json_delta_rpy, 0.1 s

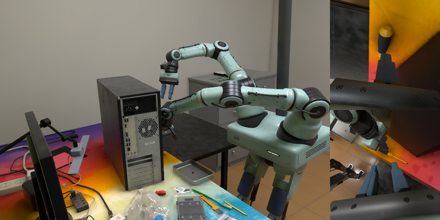R 286 -411 276, 42 27 -87, 63 -77 7, 30. L 380 -352 57, 1 -45 -89, 100 2 0, 0. Camera 1009 738 618, -50 -81 -29, -84 54 -4

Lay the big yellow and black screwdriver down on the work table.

{}
